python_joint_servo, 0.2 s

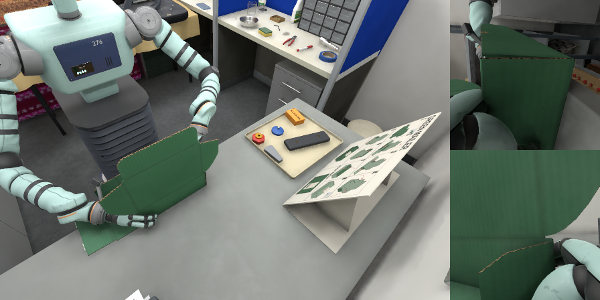R joints 34 34 -26 82 99 -27 8, 597 -104 839, 14 84 -52, 95 4 32, 53, tips 15 7 101, 17 73 105, 3 72 105. L joints 43 39 -34 100 75 -57 -47, 562 91 848, 64 -8 -76, 5 100 -6, 7, tips 12 -33 104, 17 -53 105, 4 -52 103. Torso joints 213. Base. Camera 969 -150 1484, -49 44 -75, 65 76 3
right.servo_j([0.600, 0.585, -0.457, 1.434, 1.734, -0.475, 0.135])
right.gripper.move(0.053)
right.move_thumb(0.015, 0.007, 0.101)
right.move_index(0.017, 0.073, 0.105)
right.move_middle(0.003, 0.072, 0.105)
left.servo_j([0.742, 0.682, -0.592, 1.747, 1.316, -0.993, -0.819])
left.gripper.move(0.007)
left.move_thumb(0.012, -0.033, 0.104)
left.move_index(0.017, -0.053, 0.105)
left.move_middle(0.004, -0.052, 0.103)
torso.move(0.213)
base.move(0.000, 0.000, 0.000)

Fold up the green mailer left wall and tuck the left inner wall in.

right.servo_j([0.596, 0.571, -0.452, 1.420, 1.735, -0.477, 0.085])
right.gripper.move(0.059)
right.move_thumb(-0.012, 0.000, 0.096)
right.move_index(0.018, 0.072, 0.105)
left.servo_j([0.730, 0.666, -0.595, 1.725, 1.301, -0.958, -0.875])
left.gripper.move(0.000)
left.move_thumb(0.013, -0.054, 0.095)
left.move_index(0.017, -0.054, 0.105)
torso.move(0.211)
